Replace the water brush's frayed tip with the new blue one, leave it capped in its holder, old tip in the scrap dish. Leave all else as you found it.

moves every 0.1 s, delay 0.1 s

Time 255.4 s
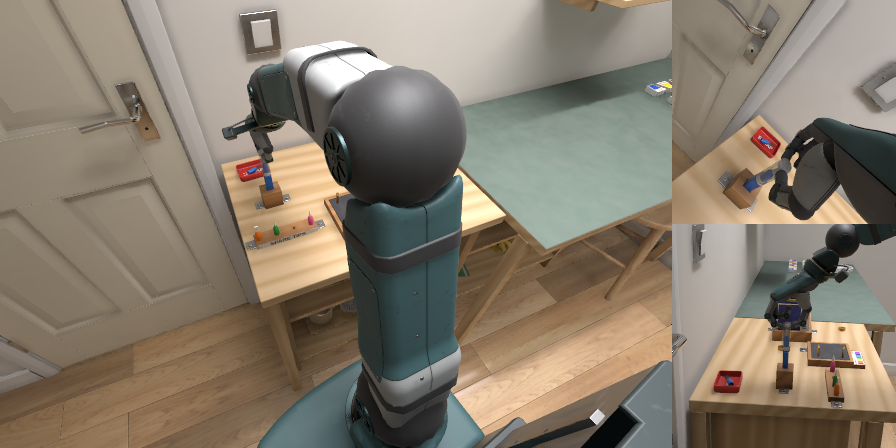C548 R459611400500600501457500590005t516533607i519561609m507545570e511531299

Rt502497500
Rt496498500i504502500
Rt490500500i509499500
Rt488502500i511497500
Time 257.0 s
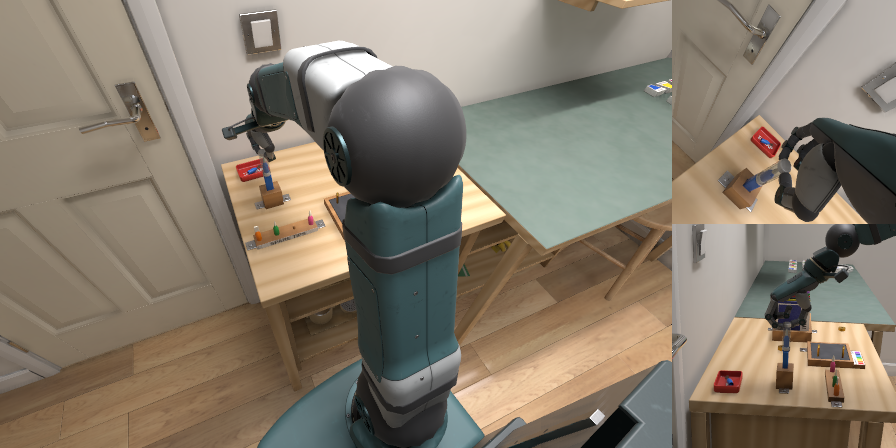C548 R459611400500600500457500590003t510534607i523560609m507545570e511531299

Rt509506497i499493497
Rt507498500i499501500
Rt507497499i499504500
Rt506496499i499505500
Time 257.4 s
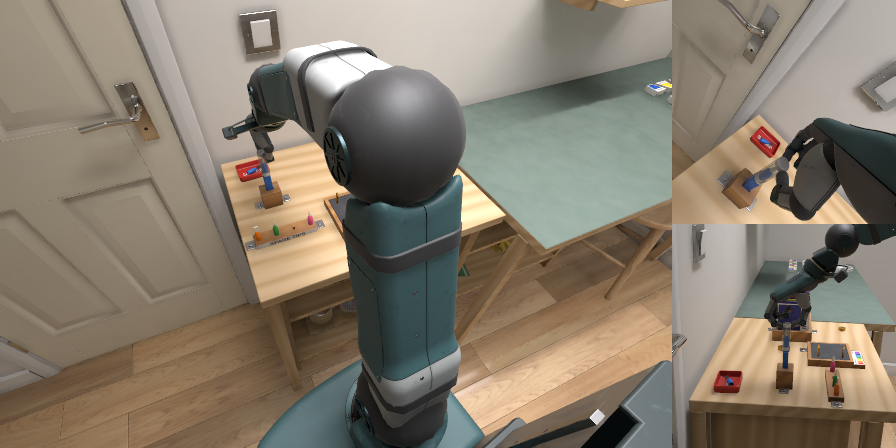C548 R459611400500600500457500590006t516532607i518561608m507545570e511531299

Rt499498500i502503500
Rt492499500i507500500
Rt488502500i510497500
Rt489503500i510496500
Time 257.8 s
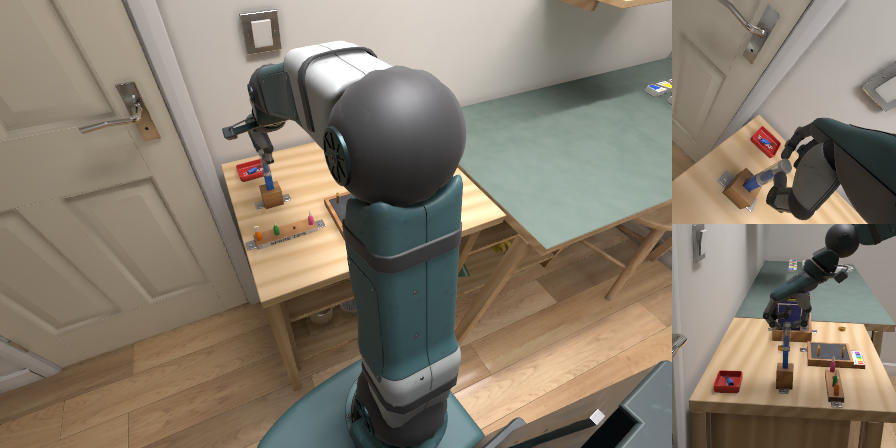C548 R460611400500600500457500590010t516529606i521565608m507545570e511531299

Rt494504500i504495499
Rt501506499i499493498
Rt505509498i495491497
Rt507507499i495493498
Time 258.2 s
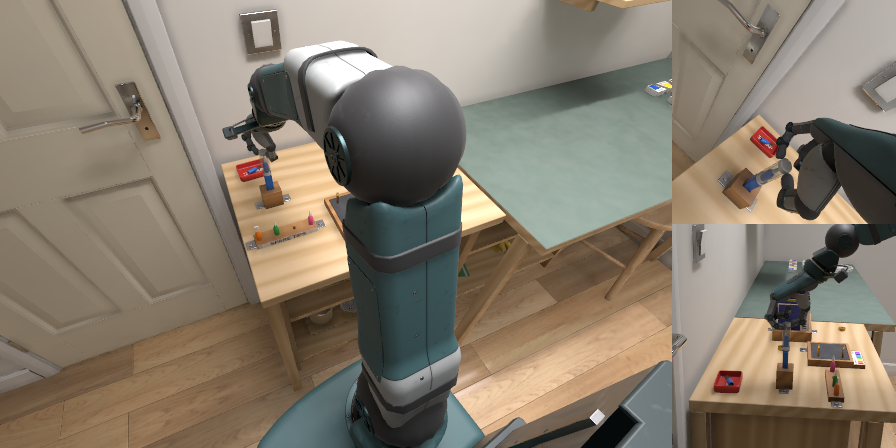C548 R460611400500600500457500590001t508535606i528558607m507545570e511531299

hold
Rt506505498
Rt507505497i496494496
Rt508505497i495495496
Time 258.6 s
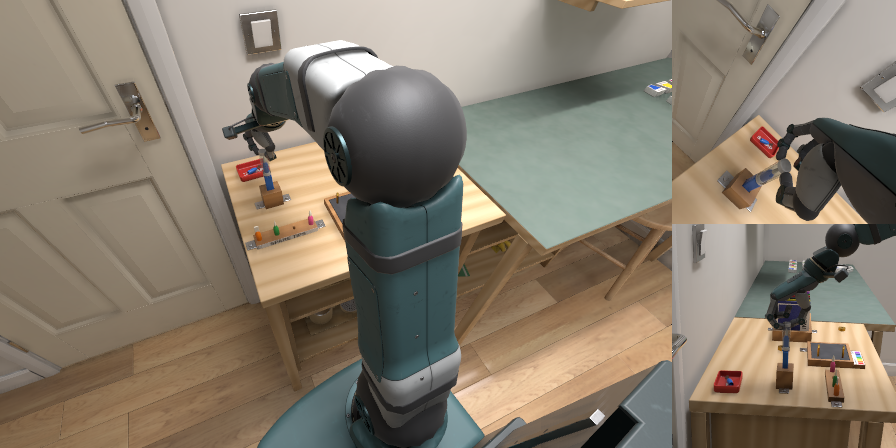C548 R460611400500600501457500590001t509535607i527558609m507545570e511531299

Rt509505496i495495496
Ri495494496
Rt510506496i496493496
hold
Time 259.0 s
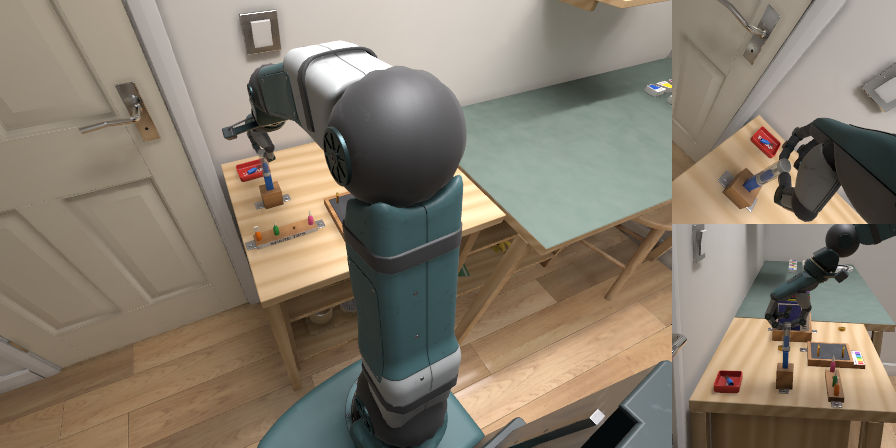C548 R459611400500600501457500590004t511534607i521561609m507545570e511531299

Rt508505497i499493497
Rt507502498i500497498
Rt507498499i499503499
Rt507496500i499505500
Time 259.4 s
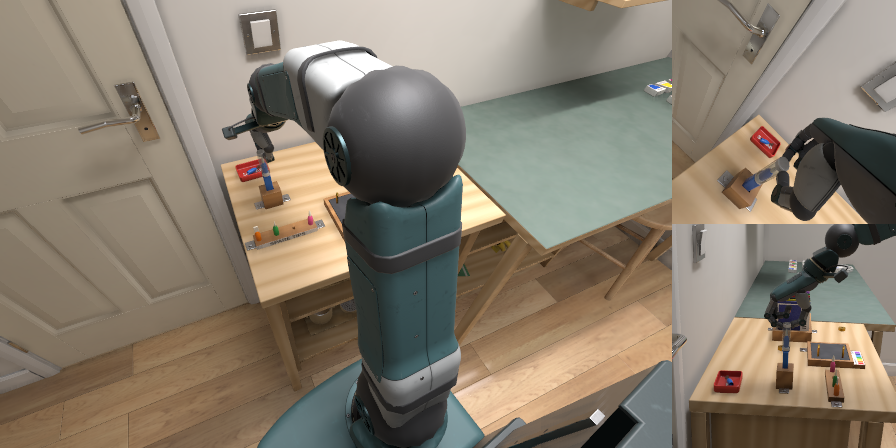C548 R459611400500600500457500590005t514533607i518561608m507545570e511531299

hold
Rt501498500
Rt499499500
Ri501500500
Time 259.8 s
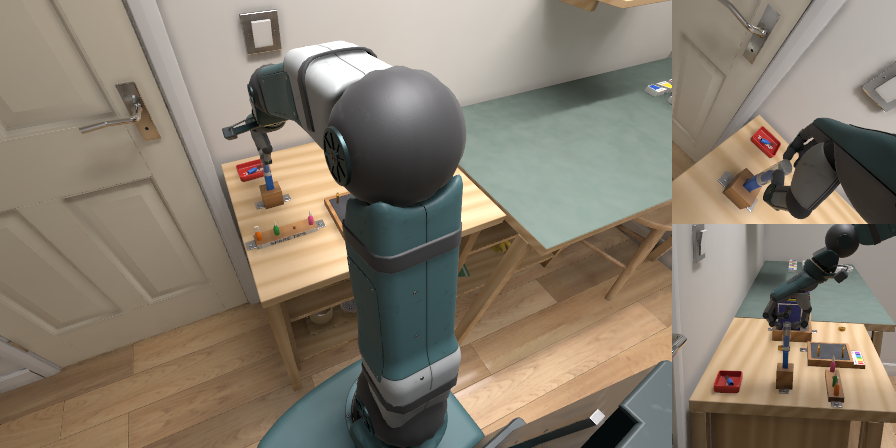C548 R460611400500600500457500590011t520529606i517565608m507545570e511531299

Rt501500500i500501500
Rt499499500m500499503
Rt498499500m500499504
Rt498498500i500502499
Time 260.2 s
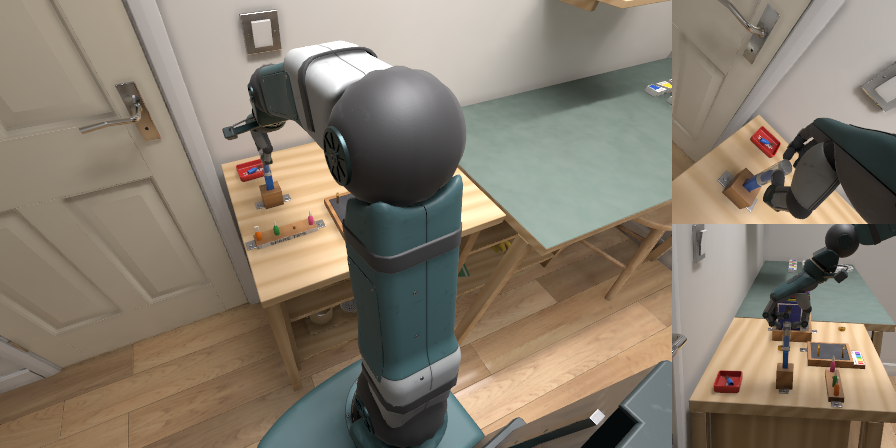C548 R460611400500600500457500590011t520529606i518566608m507544571e511531299

Rt498497500
R500501500
hold
R500501500
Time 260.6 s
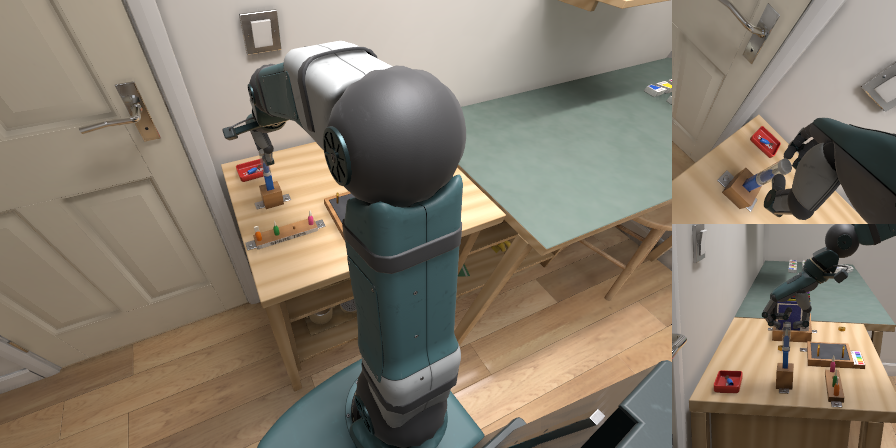C548 R460611400500600500457500590015t517526606i518568607m507544574e511531299

hold
R500501500
hold
R500501500
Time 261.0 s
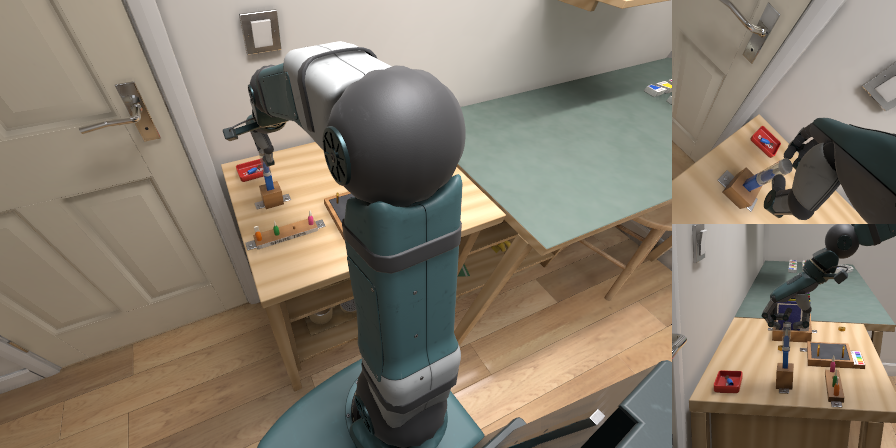C548 R460611400500600500457500590015t517525606i518568607m507544574e511531299

hold
R500501500
hold
hold
R500501500
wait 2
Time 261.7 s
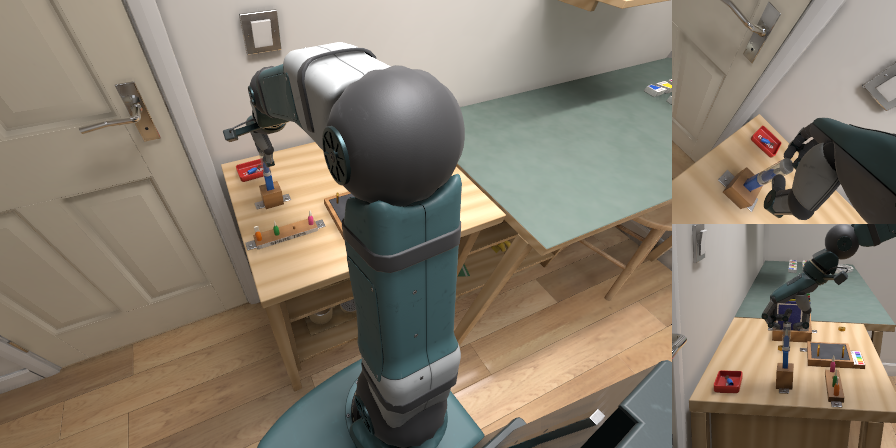C548 R460612400500600500457500590015t517525606i518568607m507544574e511531299

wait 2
R500499500
R500498500
R500497500
hold
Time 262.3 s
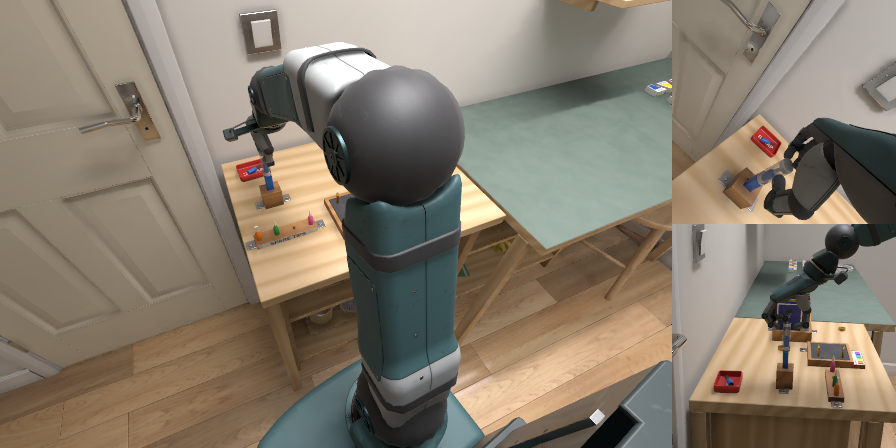C548 R460612400500600500457500590015t517525606i518568607m507544574e511531299

R500498500
hold
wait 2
R501500500t501505500i500496500
hold
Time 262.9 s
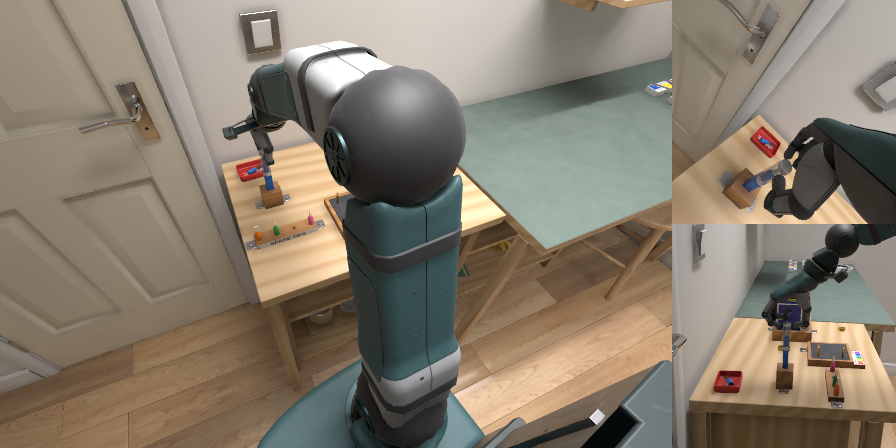C548 R460611400500600500457500590015t517525606i518568607m507544574e511531299

Ri500496501
Rt500502500i500496501
Rt500502500i501495500
Rt500498500i501495500
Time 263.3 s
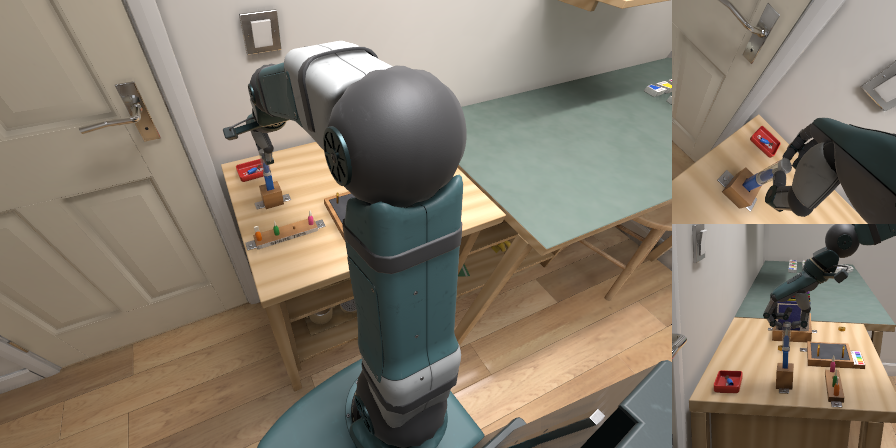C548 R460611400500600500457500590008t518530606i518563608m507544574e511531299

Rt500499499i500499499
Rt500502498i500497498m500500499
Rt501506498i501496497m500500497
Ri501495497
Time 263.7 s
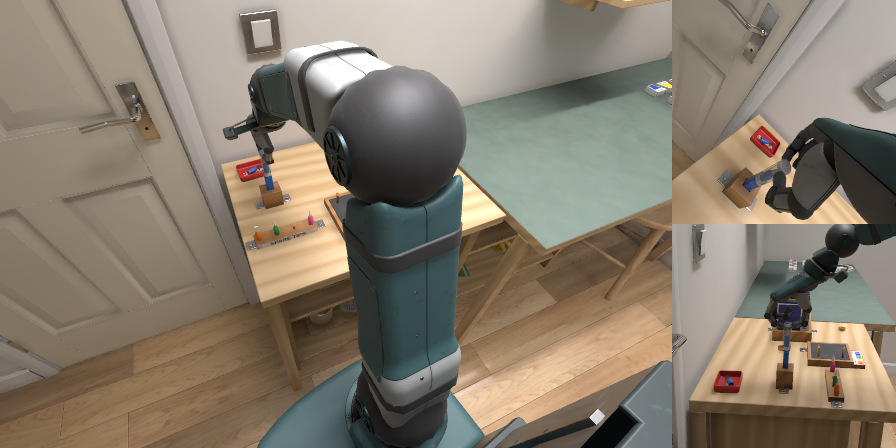C548 R460611400500600500457500590008t517529606i518560608m507544574e511531299

Rt500506498i501494497m500500497
Rt500506498i501493497m500500497
Rm500500497
Rm500500497
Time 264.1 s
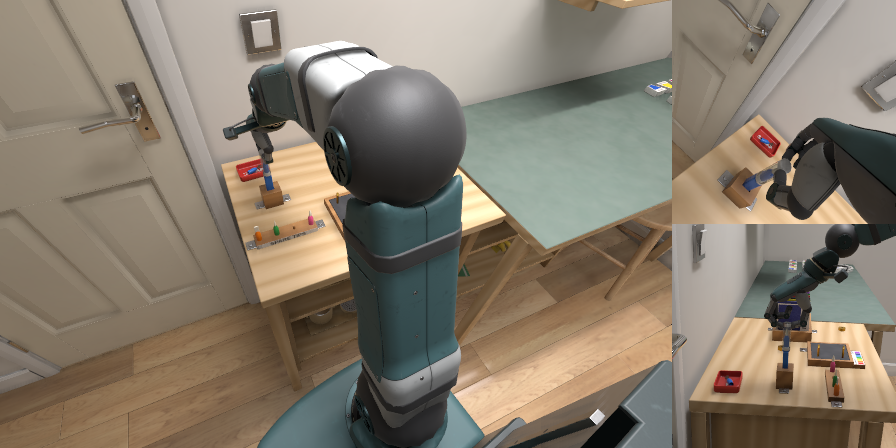C548 R460611400500600500457500590006t518532606i518561608m507544570e511531299

hold
Rm500500497
hold
Rm500500497
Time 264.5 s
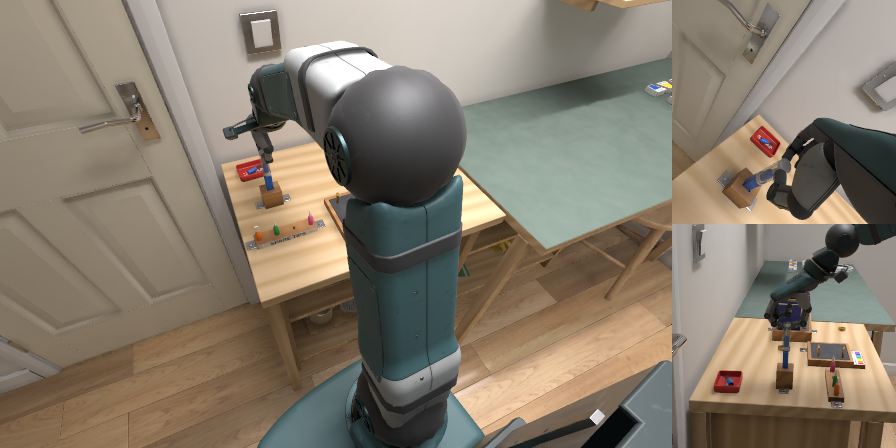C548 R460611400500600500457500590005t518532606i518561608m507544566e511531299

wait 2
Rt500503499i501496499
Rt500499500i500499500m500500501
Rt500498500i500502500
Rt500495501i499504500
Rt499492501i499509499m500500503
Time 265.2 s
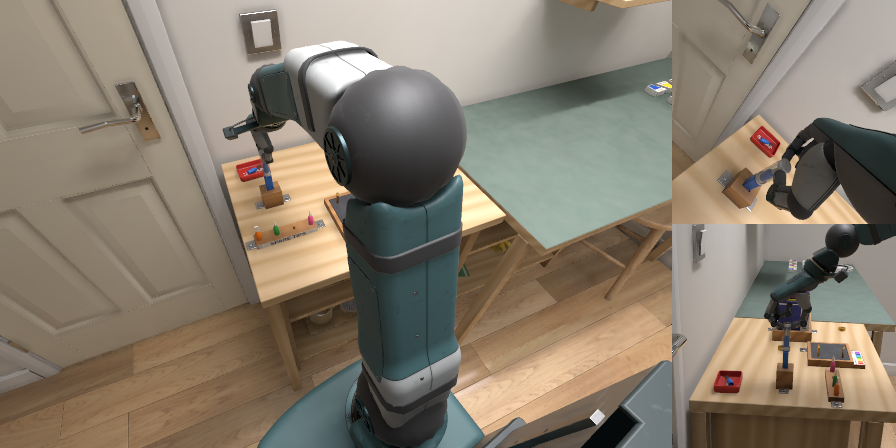C548 R460611400500600500457500590006t518531607i518561608m507544564e511531299

Rt499494500m500500506
Rt499498499i499504499m500500506
Rm500500506
R500500500497500498500
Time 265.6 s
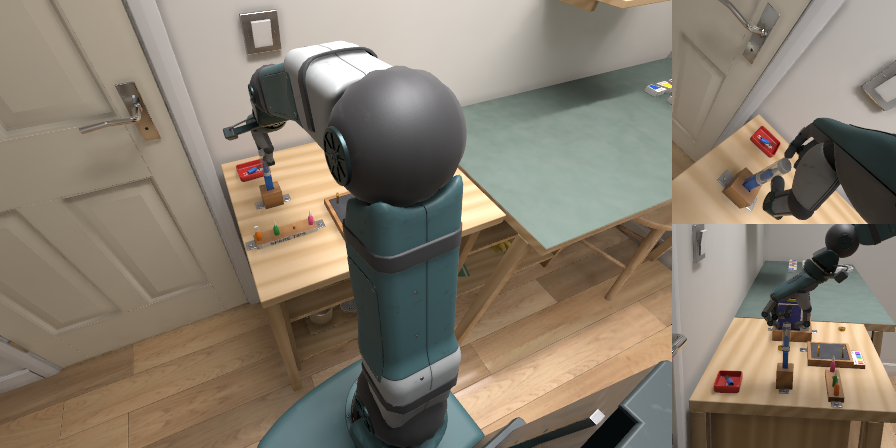C548 R460611400500600500457500590018t517524607i517570607m507543570e511531299

R499500501492498495500m499500503
R498501501489496492500
R498502501487495491500
R499502501486496491500
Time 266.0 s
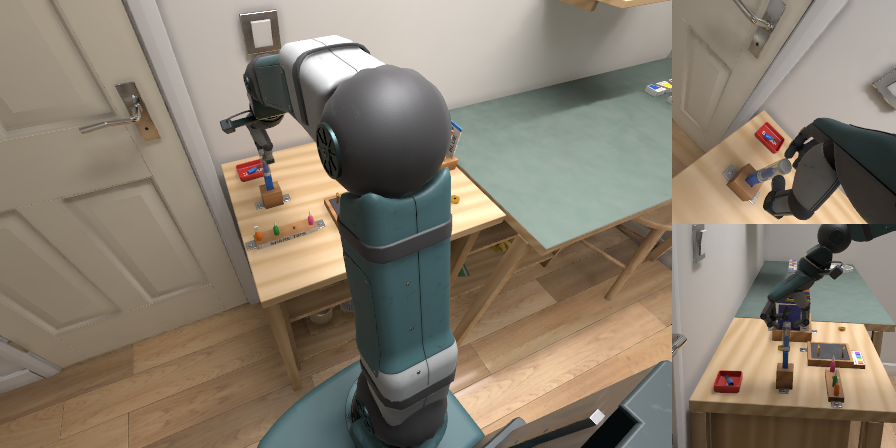C548 R460611400507599491455511589017t517524606i517570607m506543574e509532303

R499501501486496492500
R499501500490497494500
R499500500495498497500
hold
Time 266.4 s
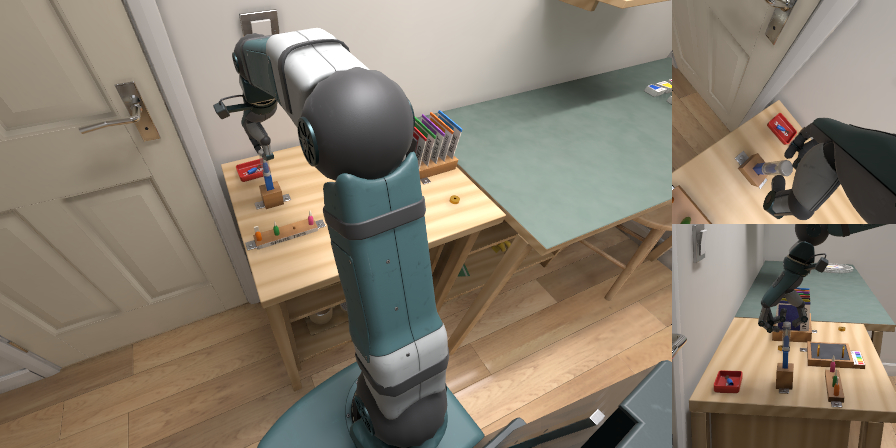C548 R460611399518595475453530583017t517525606i517570607m506543574e505537312

R500500500
Rt501505500i501495500
hold
hold
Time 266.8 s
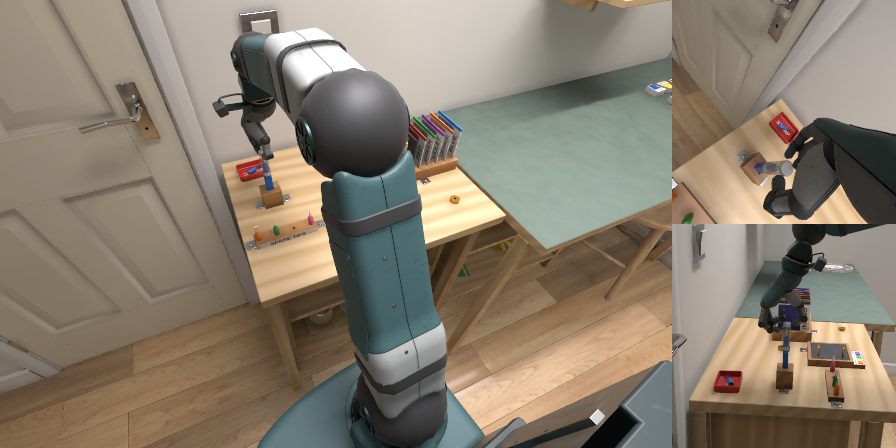C548 R460611399519594473452533581017t517525606i517569607m506543574e504537313

Ri500495500
Rt500501500
Rt500502500i500495500
Rt500500499i501498499
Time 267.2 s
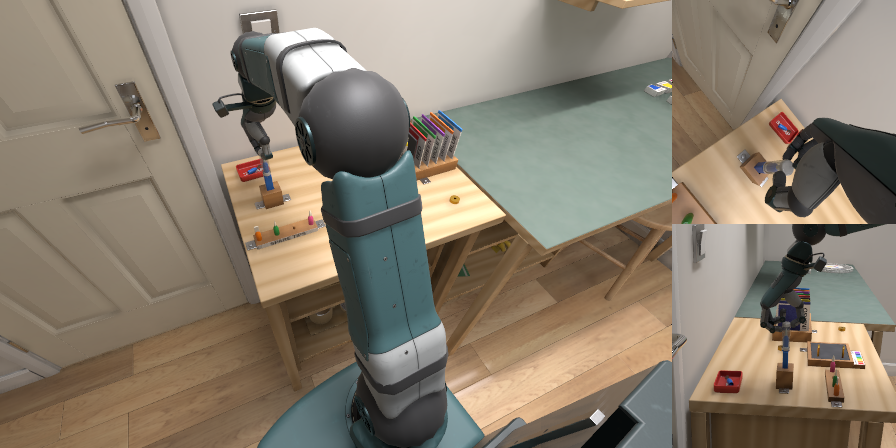C548 R460611399519594473452533582009t518529606i518563608m506543574e504537313

Rt500506496i501493496m500500498
Rt501512494i502488493m501500497
Rt501514494i502487493m501500497
R500500499499503501500t501514494i503486493m500500497
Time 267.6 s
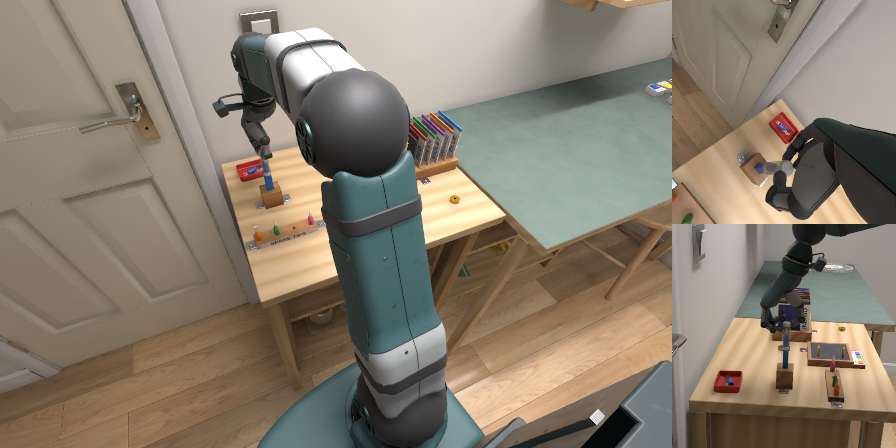C548 R460612399519594473452533582007t518530606i518562607m506543572e504537313

R501500499499508502500t501514494i503485493m500500497
R501500500498512503500m500500497
R501500500498515504500i502485492m500500497
R501500500497516504500
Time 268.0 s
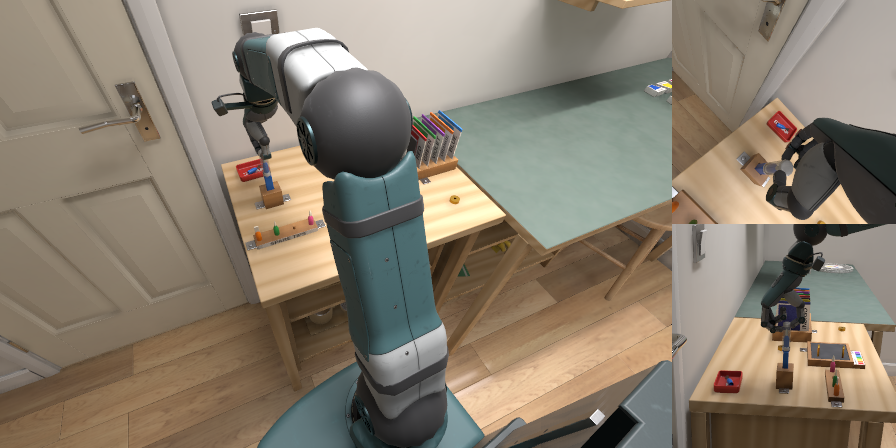C548 R460611399514595471460532586007t518531606i519562608m506543568e505537312

R501500499497516504500m500500497
R501500500497516504500
R502500500498516504500
R502501500498516504500t503515492m500501498
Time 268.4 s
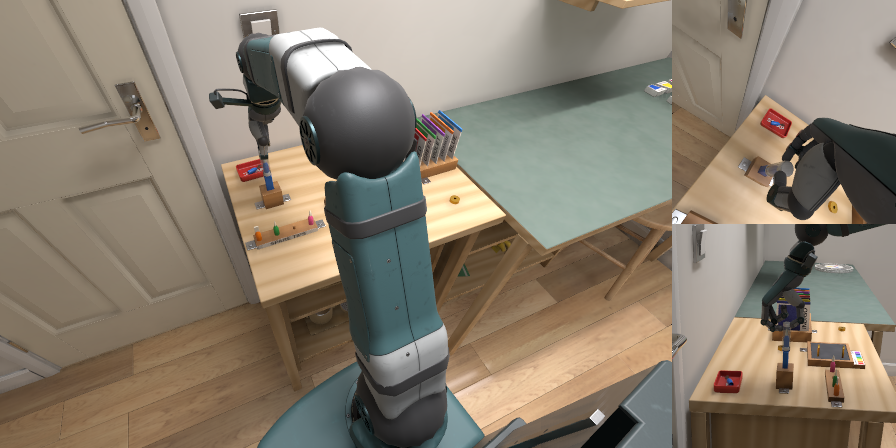C548 R459611399500594466478533592007t517531607i518562608m506543565e505536312

R502501499497517504500
R501501499497516504500
R502501499497515504500
R502501499498511503500
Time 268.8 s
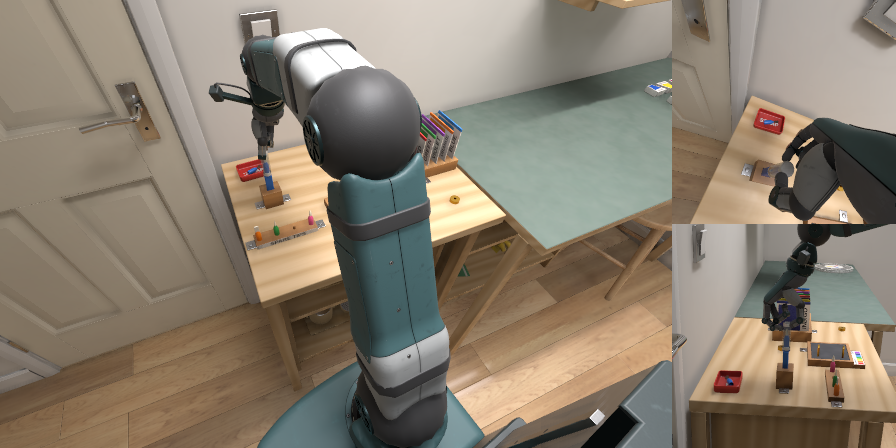C548 R459611399488593465495535594008t515531607i518562608m506544563e506536311

hold
hold
hold
R500500500500500500500
Rt507515492i502486493m500501499
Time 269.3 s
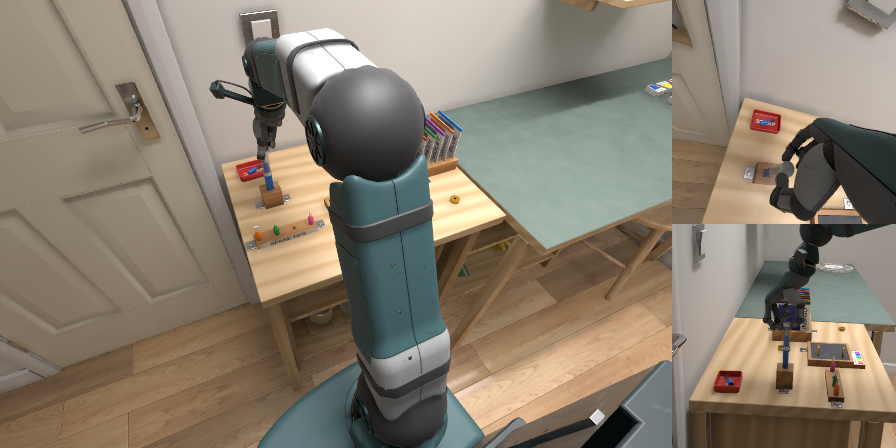C548 R459611399480592466505535593008t514531607i519562608m506544563e507535310

hold
hold
Rt505509496i501491496
Rt501502499i500498499
Rt499498500i499502500
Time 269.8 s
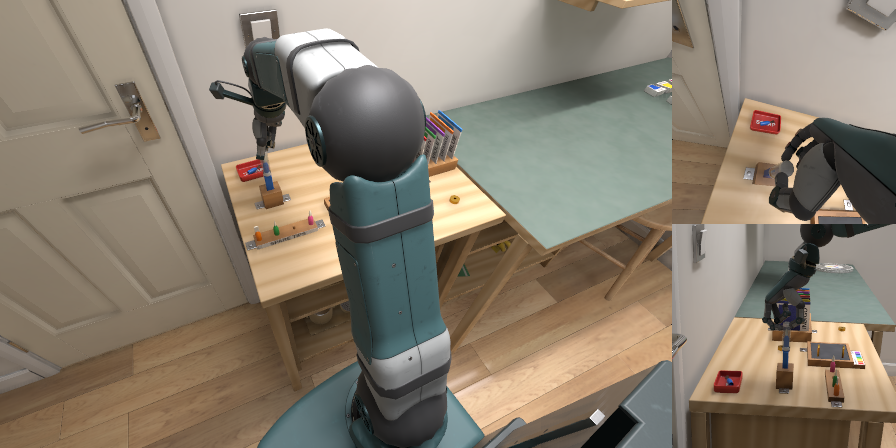C548 R459611399480592467504535594008t514531607i519562608m506545562e507535310

Rt499496501i499504500
Rt500492500i499508500m500499502
Rt501491501i498509500m500499506
Rt502495500i498506500
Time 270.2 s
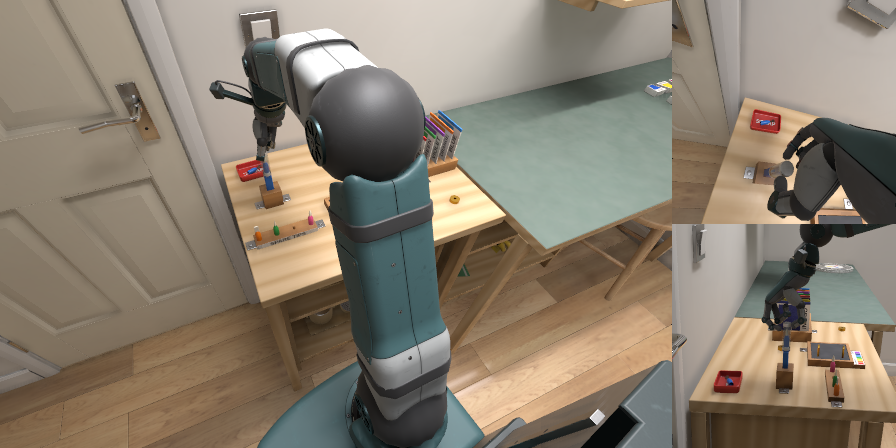C548 R459611399480592466505535593015t513526608i518567608m506545563e507535310

Rt503499499m500500506
R500495500t501493501i499508502m500500506
R501485499501500501500t499488509i499513510
R503474498504500502500t499489509i499511510m500499504
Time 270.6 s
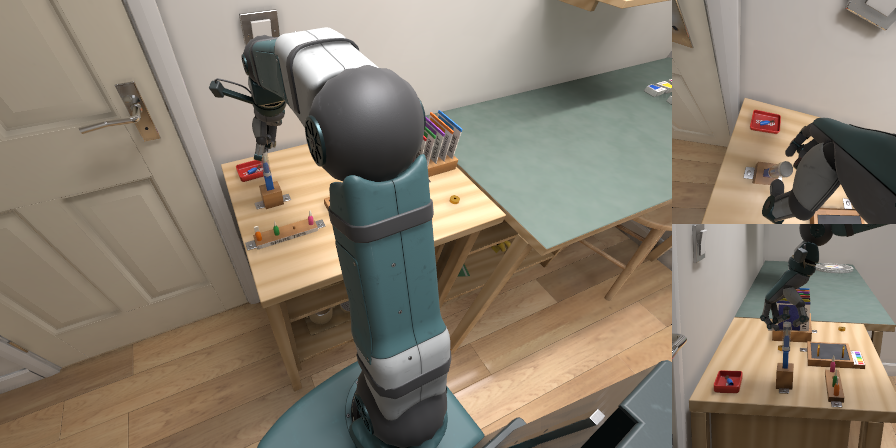C548 R459610399480592466505535593028t516518608i516577610m506544572e507535310

R506465495508500503500
R510464492511500504500t499497503
R516469488514501505500t500499501
R520476485515501506500
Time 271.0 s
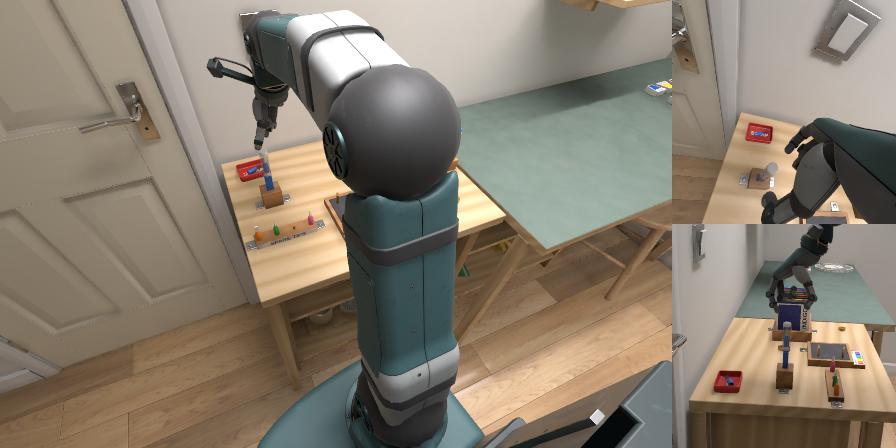C548 R462597397475594478503523597041t514508617i515585618m506543574e511531301

R522480483515502505500t501500500
R520484484514502505500
R517487487512502504500
R513491491508502503500
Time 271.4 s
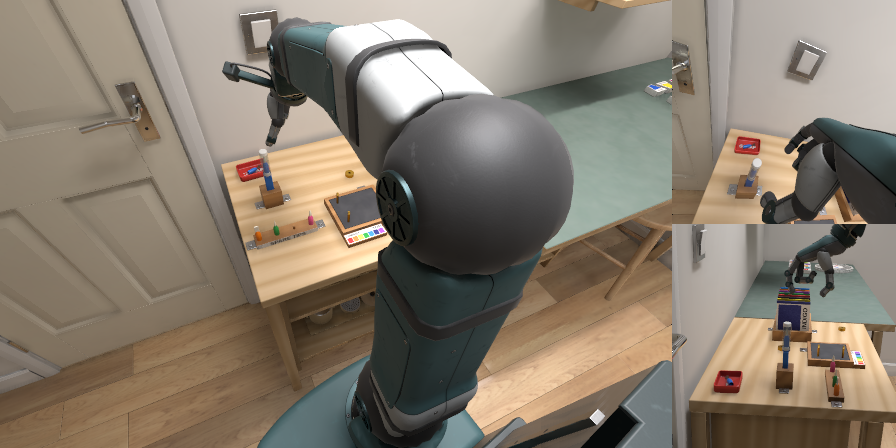C548 R470589391468595499505503600041t515508617i515585618m506543574e519527283

R507495496504501501500
hold
hold
hold
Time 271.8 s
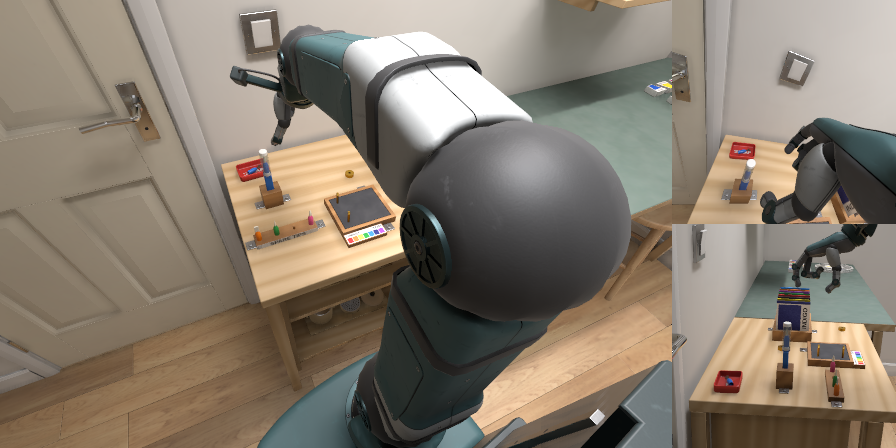C548 R472587390466594505506497600041t515508617i515585618m506543574e522527276

hold
hold
hold
hold
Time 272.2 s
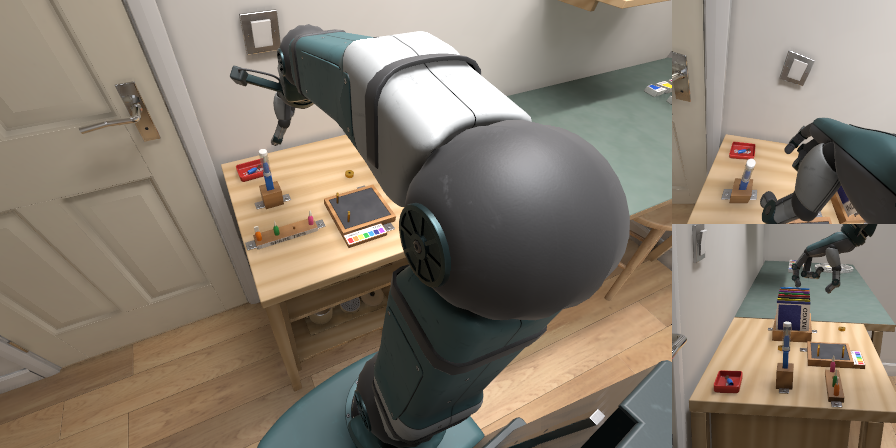C548 R472587390466594505506497600041t515508617i515585618m506543574e522527276

hold
hold
hold
hold
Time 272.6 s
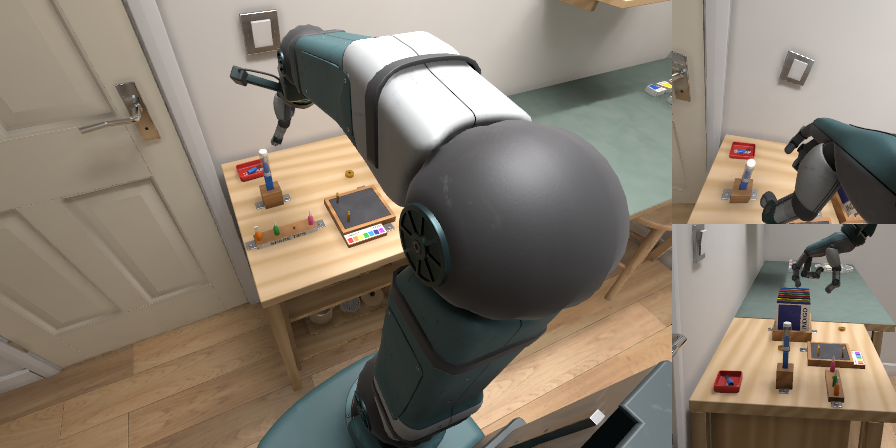C548 R472587390466594505506497600041t515508617i515585618m506543574e522527276

done
